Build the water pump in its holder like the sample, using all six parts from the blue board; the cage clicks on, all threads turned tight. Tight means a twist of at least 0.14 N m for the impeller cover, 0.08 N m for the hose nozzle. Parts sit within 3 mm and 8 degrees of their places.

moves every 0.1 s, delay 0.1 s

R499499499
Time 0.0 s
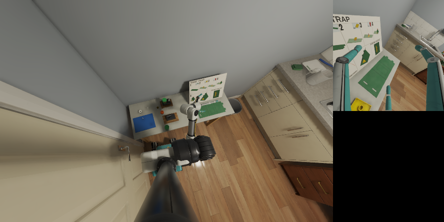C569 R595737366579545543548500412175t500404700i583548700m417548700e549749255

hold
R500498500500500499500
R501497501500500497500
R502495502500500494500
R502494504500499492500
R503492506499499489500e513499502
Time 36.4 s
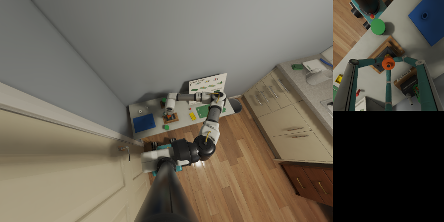C569 R506779346499600501447499584033t500478698i519512699m480512699e590677340

hold
hold
hold
R498502498
R497505497501500500500
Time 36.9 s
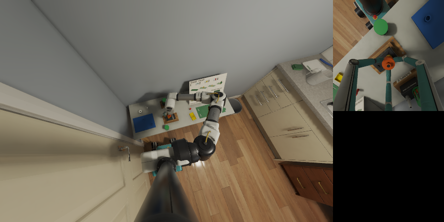C569 R507779346500600500444500583033t500478698i519512699m480512699e590677340

R496507496
R497508496
R498508497
R499508498
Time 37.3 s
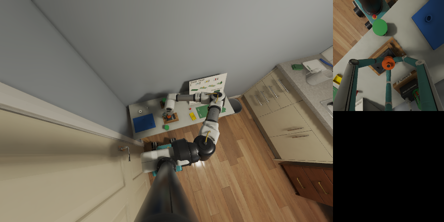C569 R506781345500600500444500583033t500478698i519512699m480512699e589678341

R499507499
R499507499
R499506499
R499504499501502500500
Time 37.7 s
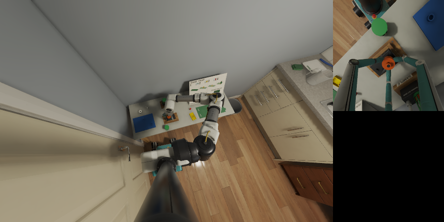C569 R506784345500600500444500583033t500478698i519512699m480512699e588679340

R499502499501512500500
R499501499500526500500
R499501499500544500500i475487491
R499501499500559500500
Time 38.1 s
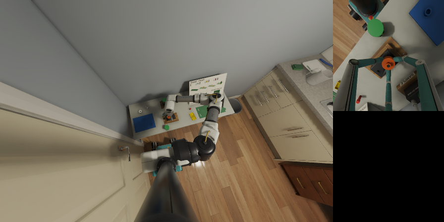C569 R506785346500600501458499591033t500477698i519511699m480512699e588680340

R499501499500569500500
R498501499500573500500
R499501499501575500500
R498501499501575500500
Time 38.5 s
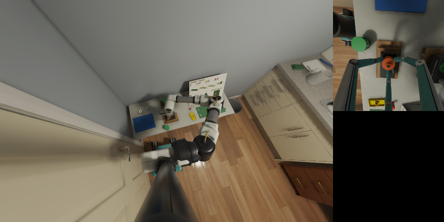C569 R505785346500600501529499596033t500478698i519512699m480512699e589685338

R499501499501576500500e504514491
R499501499500576500500
R499501499500576501500
R499501499500576500500
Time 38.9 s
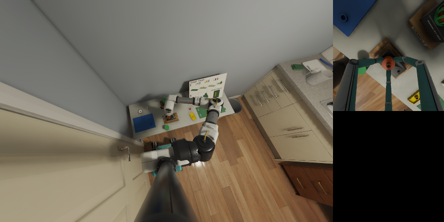C569 R505785346501600500590499543033t500478698i519512699m480512699e590690336

R499501499501575500500
R499501499501575500500
R499501499501575500500
R499501499500576500500
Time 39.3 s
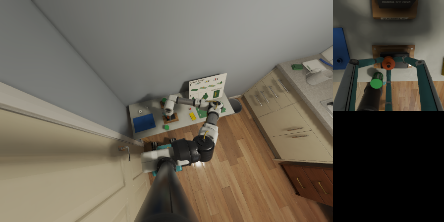C569 R505785346501600500593499464033t500478698i519512699m480512699e590695332

R499501499500576500500
R499501499500576500500
R499501499501576500500
R499501499501575500500e503516487
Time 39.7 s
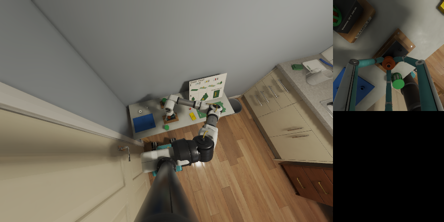C569 R506785346501600499536499407033t500478698i519512699m480513699e591701328

R499501499501575500500t500516496i474488490m523484491
R499501499500575500500
R499501499500576500500
R499501499500574500500
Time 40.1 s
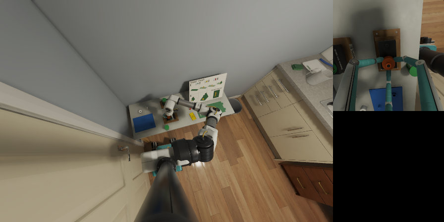C569 R506785346500600499457499410033t500478698i519512699m480512699e591706324

R499501499501565500500
R499501499501553500500
R499501500501535500500
R499500500500519500500
